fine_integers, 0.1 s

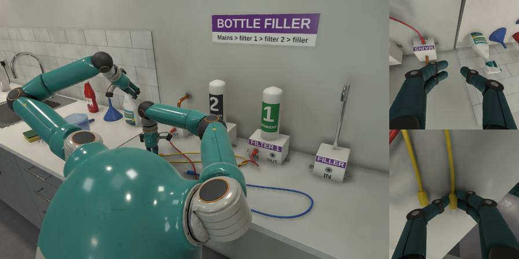R 353 244 16, 0 -1 -100, -83 -56 1, 10, tips 0 -16 145, 12 10 146, -12 12 146. L 434 415 270, 65 25 -72, -9 96 25, 23, tips 0 21 146, 12 -19 147, -12 -20 147. Base. Camera -294 -436 628, 72 52 -46, 56 -83 -6
35259,24403,1613,27661,-14739,19,1023,0,-1616,14467,1152,1045,14616,-1151,1190,14597,43367,41541,26977,71,24033,3501,2328,0,2081,14572,1152,-1948,14680,-1151,-1966,14698,0,0,0

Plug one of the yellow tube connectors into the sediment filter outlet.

35260,24401,1413,27654,-14739,40,0,0,1784,12367,1151,-1555,13216,-1152,-1410,13197,43375,41562,26986,72,24035,3500,2309,0,2160,14570,1152,-1946,14729,-1152,-2041,14620,0,3,1
